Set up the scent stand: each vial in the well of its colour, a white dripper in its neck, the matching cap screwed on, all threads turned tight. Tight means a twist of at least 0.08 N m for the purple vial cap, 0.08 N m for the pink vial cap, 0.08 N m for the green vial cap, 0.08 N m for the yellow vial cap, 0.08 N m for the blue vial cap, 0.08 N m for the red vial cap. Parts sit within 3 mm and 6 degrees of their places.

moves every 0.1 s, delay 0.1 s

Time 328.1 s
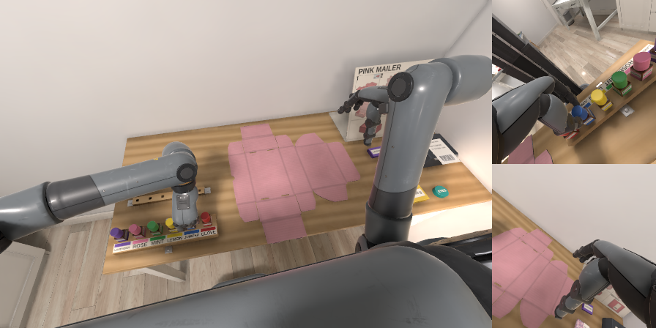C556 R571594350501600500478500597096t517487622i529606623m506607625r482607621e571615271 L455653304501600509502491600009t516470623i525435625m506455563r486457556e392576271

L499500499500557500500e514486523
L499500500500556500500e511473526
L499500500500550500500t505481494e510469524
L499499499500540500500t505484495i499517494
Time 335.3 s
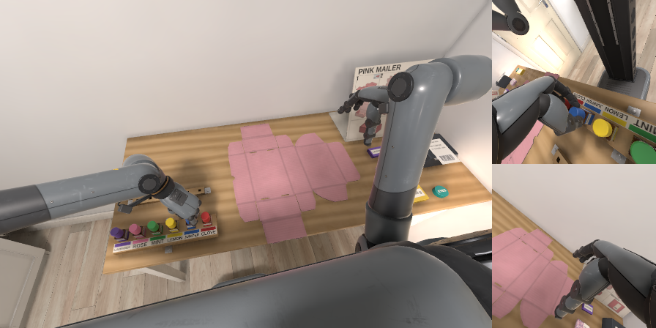C556 R571594350501600500478500597096t517487622i529606623m506607625r482607621e571615271 L455653305492600503408492539007t518470623i525438624m506455563r486457556e380563261

L501500501500508500500
L501501501500507500500
L501501502501507501500
L502500503501507500500i498521490
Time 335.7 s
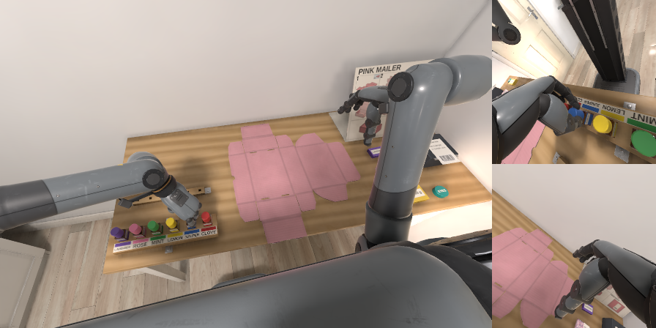C556 R571594350501600500478500597096t517487622i529606623m506607625r482607621e572615271 L455653305493600504414492550005t517469623i525441624m506455563r486457556e382564264

hold
hold
hold
L501500500500500500500
hold
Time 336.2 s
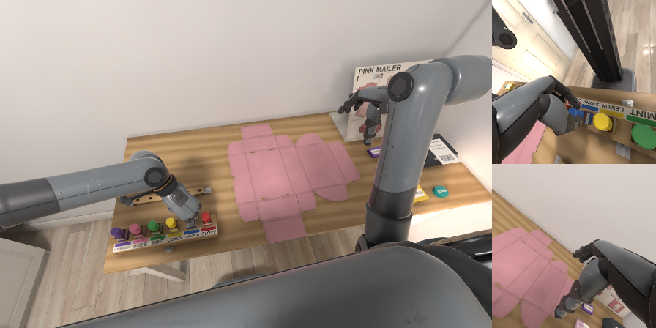C556 R571594350501600500478500597096t517487622i529606623m506607625r482607621e572615271 L455653305493600504416492554005t517469623i525441624m506455563r486457556e382564265

hold
hold
L503500503t503479492i499517492
L504500504501498501500t501491497i499507497
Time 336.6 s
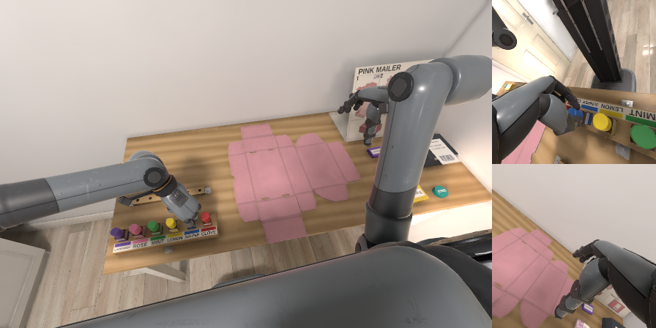C556 R571594350501600500478500597096t517487622i529606623m506607625r482607621e572615271 L454653304493600504416492554004t516468623i525442623m506455563r486457556e382564264

L503497503501487501500t500501500i500499500
L502493503501473500500t500501500i500499500
L500491503501459500500t500501500i500499500
L498492503501450500500t500502500i500499500
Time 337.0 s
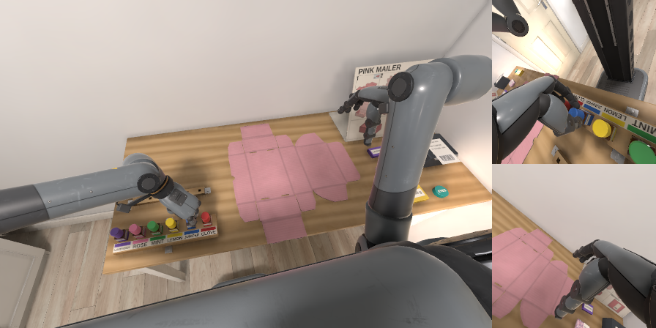C556 R571594350501600500478500597096t517487622i529606623m506607625r482607621e571615271 L455652304492600502405491531008t516470623i525438624m506455563r486457556e380563261

L497495502500449500500t500505500i500498499m500500501r500500501
L497498502500450499500t500506501i500495500m500501505r500501505e492512460
L497500502500451500500t501505501i501493501m500502507
R499500501 L497501501500451500500i501493501m500502508r500501505
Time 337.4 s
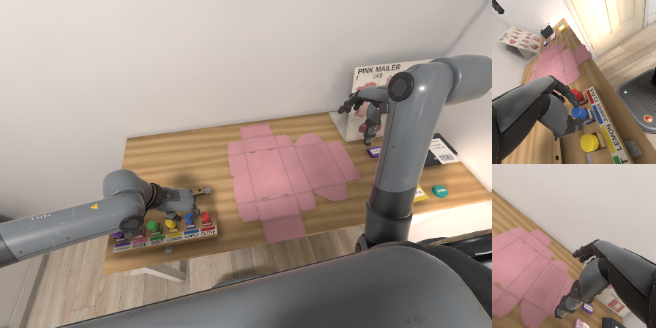C556 R571594350500600500478500597096t517487622i529606623m506607625r482607621e571615271 L454650305492600494410490459014t516475623i525433624m506456566r487458559e375563246

L498503500501450501500t500502500i500494501m500500506r500501505
L499506499501448501500t500501500i500498500m500499505r500501505
L500507499500447500500i500501500
L500507498500446500500t500499500i500501500r500500502
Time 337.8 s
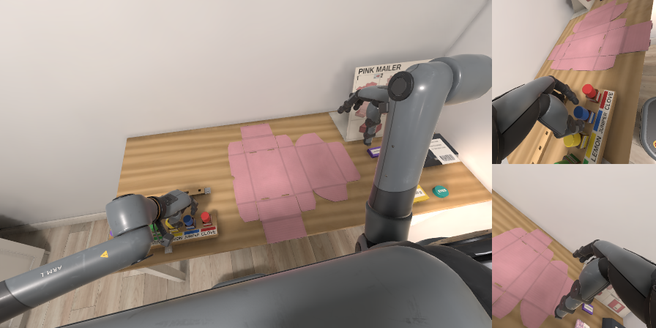C556 R571594350501600500478500597096t517487622i529606623m506607625r482607621e571615271 L453651305497599489462489408019t517477623i526427625m506456574r487460565e378577231

L499506499500451501500t500495500i500505500r500500501
L500503499500460501500i500505500
L501501499500474501500t500496500i500505500
L500500499500488501500t500497500i500505500
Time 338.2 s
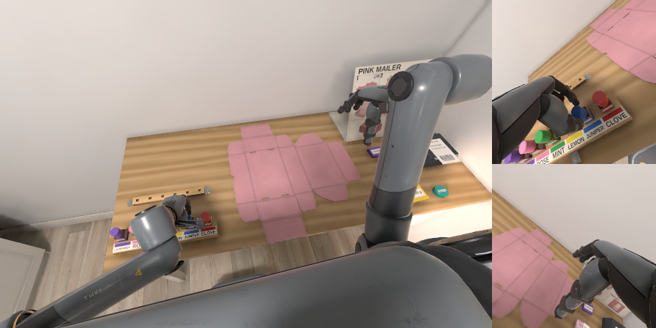C556 R571594350501600500478500597096t517487622i529606623m506607625r482607621e571615271 L453653304505599489525488404013t517473623i525432625m506456575r487460566e390596223

R500500500 Lt500497500i499505500
Li500504499
Lt501490497i499510496m500500498r500500498
Lt502483495i499516494m500500497r500500497
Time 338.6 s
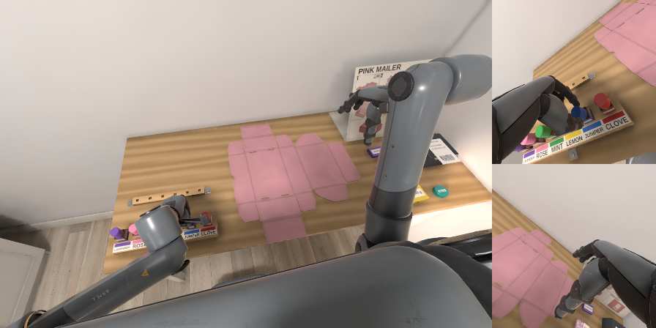C556 R571594350501600500478500597096t517487622i529606623m506607625r482607621e571615271 L453653304505599489531488406011t516473624i525434625m506456575r487460567e393599222

Lt503481494i499517494
L500500500500505500500t504476491i498523491m500500497r500500497
L500500500500512500500t504475491i498525490m500500497r500500497
L500500500500517500500t504474490i498526489m500500497
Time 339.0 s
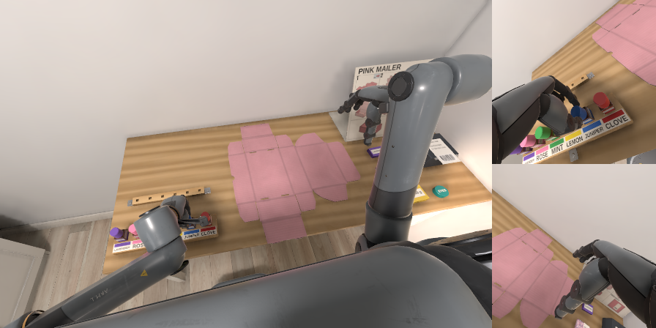C556 R571594350501600500478500597096t517487622i529606623m506607625r482607621e571615271 L453653304504599489526488404008t516470623i525435624m506456571r487459563e393598222

L500500501500519499500m500500497r500500497
L500500501499516499500m500500497
L499500501499511500500e490488505
L500500500500495500500m500500497r500499497
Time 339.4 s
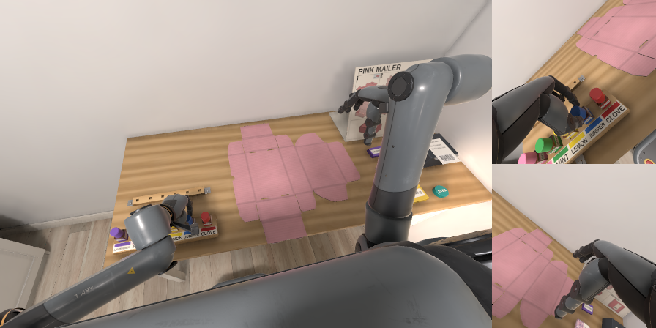C556 R571594350501600500478500597096t517487622i529606623m506607625r482607621e571615271 L453653304502599488502488401008t518470623i525435624m506456567r487459560e388593223

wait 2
Lm500499498r500499499
hold
Lt501487496i499514496m500500499
Lt500499500i500501500m500501501r500501500
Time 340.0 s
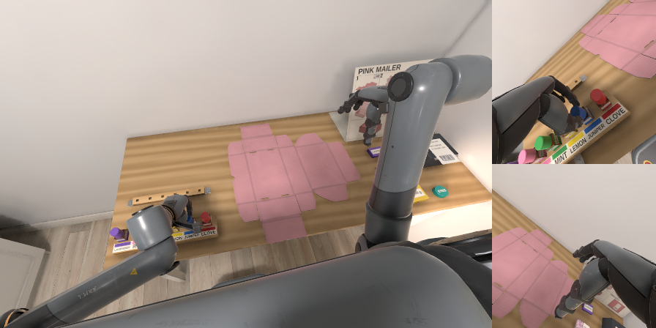C556 R571594350501600500478500597096t517487622i529606623m506607625r482607621e571615271 L453653304503599488509488401008t517470623i525435624m506455564r487458557e388594223

Lt500501500i500499500
L500500500500500500500t500501500i500499500
L500494500t500502500i500498500
L500483499t500502500i500498500
L501466501501499500500t500507500i501494500m500500504r500501504
L503450504503497501500i501496500m500500506r500501505
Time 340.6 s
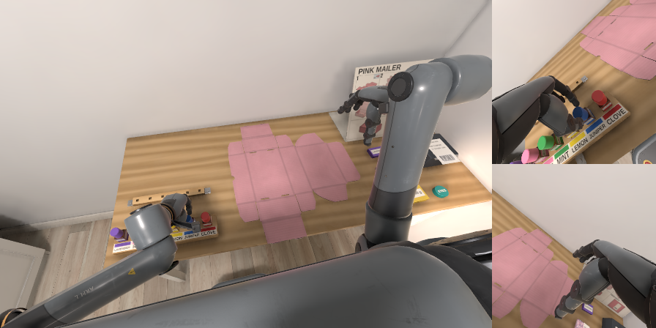C556 R571594350501600500478500597096t517487622i529606623m506607625r482607621e571615271 L453650304502599489509488401013t517473623i525432625m506456565r487459557e388593223

L508444511505495501500t500506500i501496500m500501507r500500507e507509517
L516447522506493502500t500508500i501493500m500500506r500500506
L520462530506493502500t500507500m500500504
L521484531504495501500t500506500m500499503r500500503
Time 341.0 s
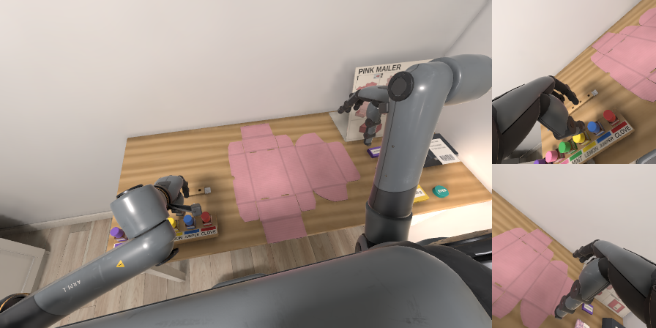C556 R571594350501600500478500597096t517487622i529606623m506607625r482607621e572615271 L457628310502600495516495401022t517481623i526426625m506457572r487460564e391596231

L515499523502497501500i500498500
L507501510i500499500
hold
hold
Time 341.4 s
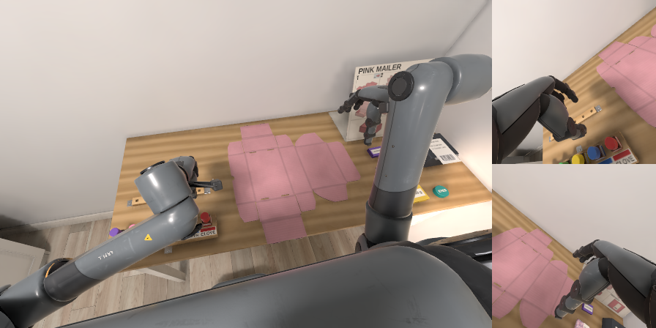C556 R571594349501600500478500597096t517487622i529606623m506607625r482607621e571615271 L463624319500600499521499402031t517486623i526421625m506456575r487460566e397601243

hold
hold
hold
hold
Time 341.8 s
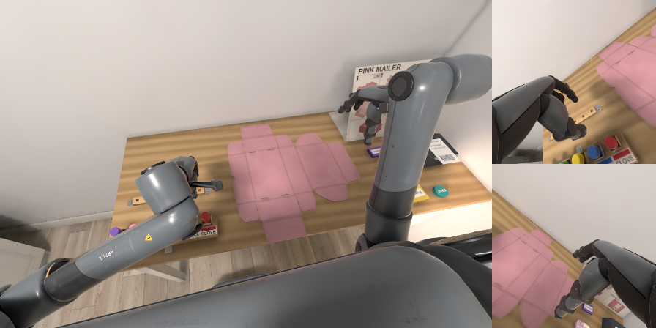C556 R571594350501600500478500597096t517487622i529606623m506607625r482607621e571615271 L463624319500600499521500402031t517486623i526421625m506456575r487460567e398601243

hold
hold
hold
hold
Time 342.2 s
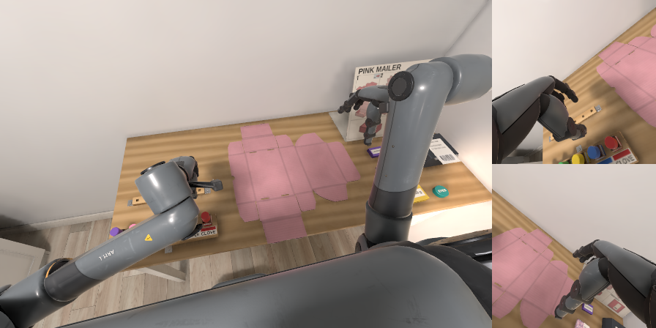C556 R571594350501600500478500597096t517487622i529606623m506607625r482607621e571615271 L463624319500600500521500402031t517486623i526421625m506456575r487460567e398601243

hold
hold
hold
hold
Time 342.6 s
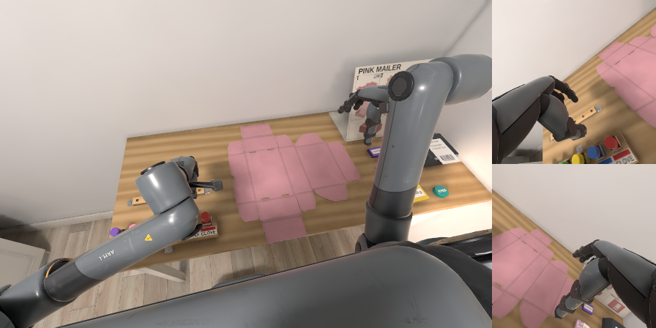C556 R571594350501600500478500597096t517487622i529606623m506607625r482607621e571615271 L463624319500600499521500402031t517486623i526421625m506456575r487460567e398601243

hold
hold
hold
hold
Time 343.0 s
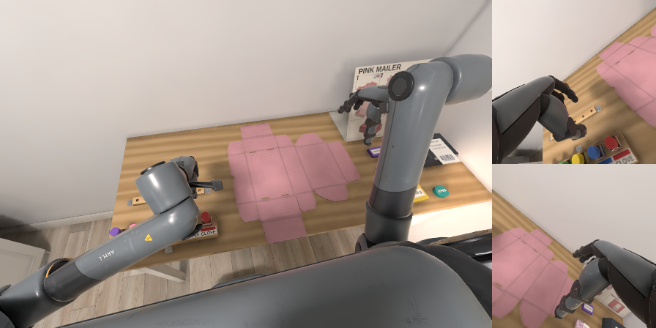C556 R571594350501600500478500597096t517487622i529606623m506607625r482607621e571615271 L463624319500600500521500402031t517486623i526421625m506456575r487460567e398601243

done
